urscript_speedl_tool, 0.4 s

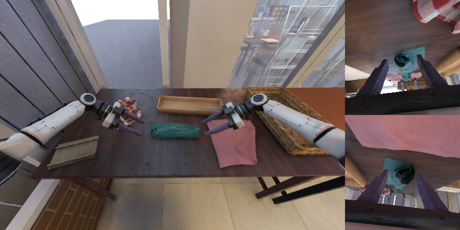R 175 474 385, -75 66 1, -1 0 -100, 69. L -169 476 387, 75 66 -1, 1 0 100, 69. Base. Head 0 45. Camera 531, 0 70 71, 100 0 0

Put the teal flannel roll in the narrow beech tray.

speedl(in_tool([-0.005, 0.006, 0.030, 0.00, 0.00, 0.00]), a=5) # right
rq_move(110) # right
speedl(in_tool([-0.008, -0.004, 0.033, 0.00, 0.00, 0.00]), a=5) # left
rq_move(110) # left
set_base([0.000, 0.000, 0.000])
set_head([0.00, 0.00])
